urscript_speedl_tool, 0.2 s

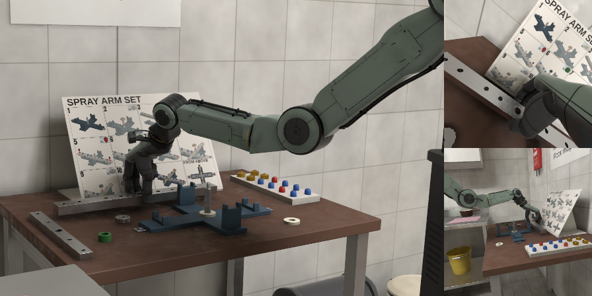R -193 452 1662, 0 100 0, -54 0 84, 34, tips 20 30 149, 31 83 150, 8 83 150, -13 49 69. Base. Camera 487, 1 19 98, 100 -3 0

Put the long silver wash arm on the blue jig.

speedl(in_tool([-0.003, -0.005, -0.191, 0.00, 0.00, 0.00]), a=5)
rq_move(213)
set_thumb([0.000, 0.000, 0.000])
set_index([0.000, 0.000, 0.000])
set_middle([0.000, 0.000, 0.000])
set_ring([0.000, 0.000, 0.000])
set_base([0.000, 0.000, 0.00])
